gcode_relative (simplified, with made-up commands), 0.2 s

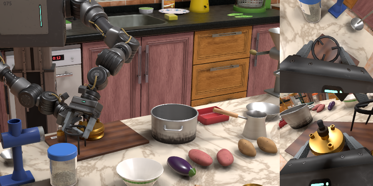R 606 288 39, 54 78 -33, 82 -57 0, 105. L 740 239 88, 50 -40 -77, -62 -78 0, 85. Camera 2256 312 759, -94 10 -33, 10 100 1

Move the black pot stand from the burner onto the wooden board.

T1 G91 G1 X0.0 Y0.0 Z0.0 A0.0 B0.0 C0.0 S95.1
T2 G91 G1 X-0.3 Y-0.2 Z-2.6 A0.0 B0.0 C0.0 S75.2
